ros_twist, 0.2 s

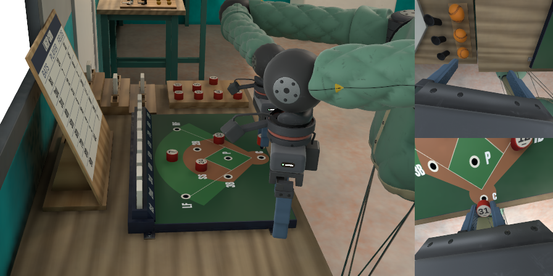R 455 38 899, 0 0 -100, 23 -97 0, 28. L 419 592 1062, 0 0 -100, 0 -100 0, 110. Base. Camera 457 1313 1538, 10 -89 -45, -99 -13 4

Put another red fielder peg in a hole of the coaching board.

right_twist: {linear: {x: 0.000, y: -0.001, z: -0.081}, angular: {x: 0.00, y: 0.00, z: 0.00}}
right_gripper: {position: 0.019}
left_twist: {linear: {x: 0.000, y: 0.000, z: 0.000}, angular: {x: 0.00, y: 0.00, z: 0.00}}
left_gripper: {position: 0.110}
cmd_vel: {linear: {x: 0.000, y: 0.000}, angular: {z: 0.00}}
